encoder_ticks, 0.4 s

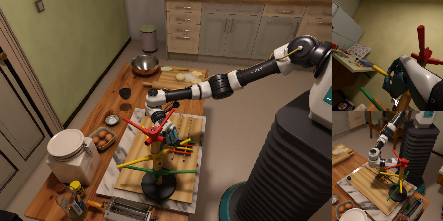R joints 32 39 54 121 -100 -78, 474 -306 1010, 6 79 -62, 26 58 77, 0, tips 18 36 106, 19 56 108, 7 45 62, -10 43 56, -22 41 51. Torso joints 432. Base. Camera 802 108 1712, -40 -61 -69, -82 58 -3
2413,2493,2666,3425,909,1159,0,18,36,106,19,56,108,7,45,62,-10,43,56,-22,41,51,432,0,0,2048

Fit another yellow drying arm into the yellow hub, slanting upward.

2415,2495,2673,3412,895,1168,0,20,51,97,22,40,97,7,45,63,-10,43,56,-21,41,51,432,0,0,2048
